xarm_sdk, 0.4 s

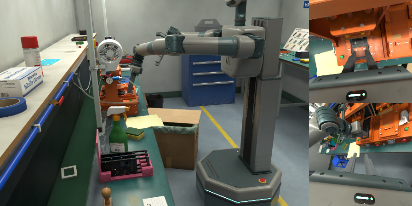R 544 -134 276, 50 56 -66, 0 -77 -64, 31. L 742 -33 128, 31 0 -95, 0 -100 0, 35. Base. Camera 774 1658 632, -10 -94 -33, -99 12 -3
right.set_servo_cartesian([543.8, -134.4, 276.2, -136.1, -22.6, -20.0])
right.set_gripper_position(206)
left.set_servo_cartesian([741.8, -33.5, 128.4, -179.9, -17.9, -0.2])
left.set_gripper_position(235)
base.move(0.0, 0.0, 0.0)

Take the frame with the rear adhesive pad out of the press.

left.set_servo_cartesian([735.4, -33.8, 143.2, -180.0, -17.9, -0.2])
left.set_gripper_position(281)
